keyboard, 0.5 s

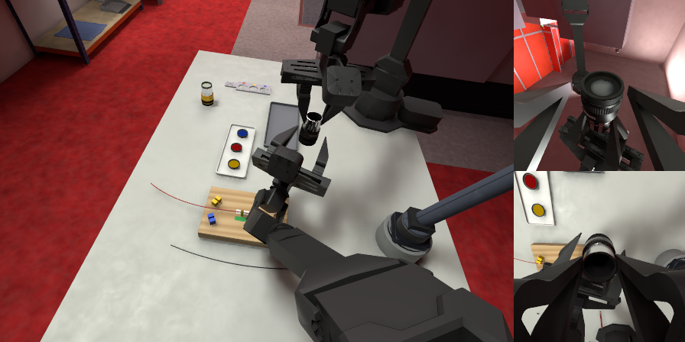R 137 339 421, 0 100 -6, 100 0 -3, 31. L 138 379 418, 45 -30 84, -88 -1 47, 58. Camera 552, 7 76 64, 100 -9 0

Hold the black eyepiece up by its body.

R> x10 L> a1 f1 w1 x30
